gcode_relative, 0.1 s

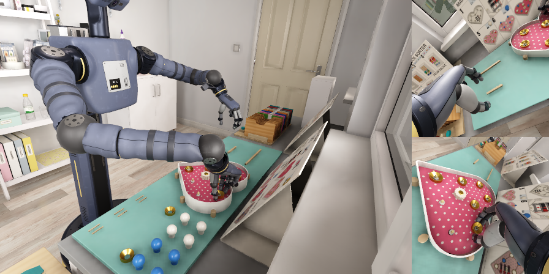R 631 -144 55, 0 0 -100, 17 99 0, 30, tips 15 22 124, 24 68 125, 6 67 126, -10 42 56, -22 42 51. L 521 245 142, 0 0 -100, -99 16 0, 56, tips 15 -11 124, 24 -82 126, 6 -82 125, -10 -40 66, -22 -39 59. Base. Camera 804 -716 489, -35 85 -39, 92 40 6

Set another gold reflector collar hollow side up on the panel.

T1 G91 G1 X0.1 Y-0.1 Z3.9 A0.0 B0.0 C0.0 S52.9
T1 M100 (thumb) 0.0 -7.6 -0.1
T1 M100 (index) 0.1 6.4 0.0
T1 M100 (middle) 0.0 5.2 0.0
T1 M100 (little) 0.3 -2.2 2.4
T2 G91 G1 X0.0 Y0.0 Z0.0 A0.0 B0.0 C0.0 S55.8
